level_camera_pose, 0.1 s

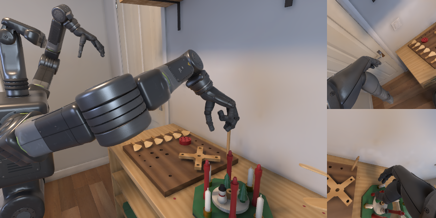R 170 229 576, 0 100 -1, 100 0 3, 32, tips 15 23 125, 23 70 126, 6 71 126, -10 40 66, -21 39 59. L -377 -15 1044, 0 100 0, -86 0 -52, 96, tips 15 12 123, 21 -106 124, 4 -106 125, -13 -107 122, -28 -104 102. Base. Camera 437, -1 27 96, 100 4 0
R542557394500600499600500503032t500500500i500500500m500500500r500500500l500500500 L406496511500600500414500448096t500500500i500500500m500500500r500500500l500500500 B500500500

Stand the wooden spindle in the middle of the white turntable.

R550559407500600499599500513032
